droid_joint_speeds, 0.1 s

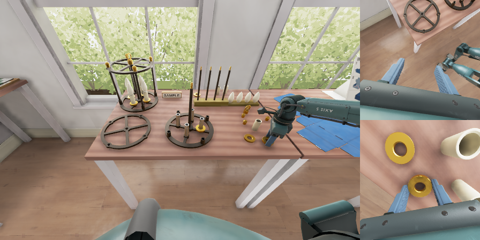R joints 97 72 -123 78 -82 65 -46, 436 -524 21, 0 0 -100, 76 -65 0, 51. L joints 129 74 -104 82 -64 97 -43, 453 432 354, 24 -35 -90, -82 -57 0, 68. Torso joints 377. Base. Camera 112 -18 513, 74 -16 -66, -21 -98 0

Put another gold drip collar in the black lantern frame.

[0.23, -0.02, 0.14, 0.51, -0.17, 0.31, 0.19, 0.58, 0.00, -0.01, 0.00, -0.01, 0.00, 0.00, 0.00, 0.38, 0.000, 0.000, 0.000, 0.00]
